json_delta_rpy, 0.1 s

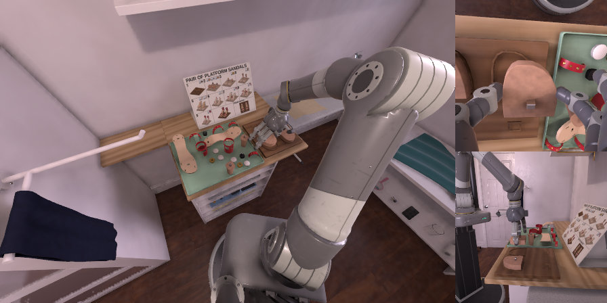R 590 35 96, -3 11 -99, -57 81 10, 73, tips 0 -51 176, 30 95 176, 0 46 178, -30 97 176. Camera 12 167 757, 56 9 -82, 15 -99 0

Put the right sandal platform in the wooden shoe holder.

{"arm": {"position": {"x": 3.3, "y": -4.6, "z": -10.4}, "grip": 0.38}}
